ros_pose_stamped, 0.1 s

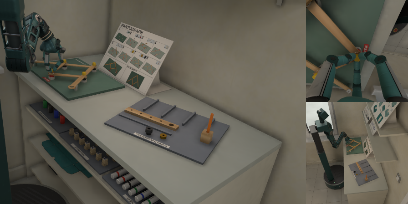R 400 136 845, 1 0 -100, -78 62 -1, 10, tips 0 -12 151, 12 7 151, -12 7 151. Base. Camera -628 -916 1393, 82 38 -43, 47 -88 12
pose: {position: {x: 0.4003, y: 0.1363, z: 0.8453}, orientation: {x: -0.434, y: 0.901, z: -0.001, w: 0.005}}
gripper: {position: 0.0102}
thumb: {thumb_x: 0.0000, thumb_y: -0.0125, thumb_z: 0.1505}
index: {index_x: 0.0115, index_y: 0.0067, index_z: 0.1508}
middle: {middle_x: -0.0124, middle_y: 0.0072, middle_z: 0.1506}
base: {forward: 0.0000, left: 0.0000, turn_left: 0.000}

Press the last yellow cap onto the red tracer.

pose: {position: {x: 0.3992, y: 0.1367, z: 0.8413}, orientation: {x: -0.434, y: 0.901, z: 0.001, w: 0.000}}
gripper: {position: 0.0293}
thumb: {thumb_x: 0.0000, thumb_y: 0.0163, thumb_z: 0.1306}
index: {index_x: -0.0231, index_y: -0.0141, index_z: 0.1195}
middle: {middle_x: 0.0228, middle_y: -0.0134, middle_z: 0.1197}
base: {forward: -0.0001, left: 0.0000, turn_left: 0.000}
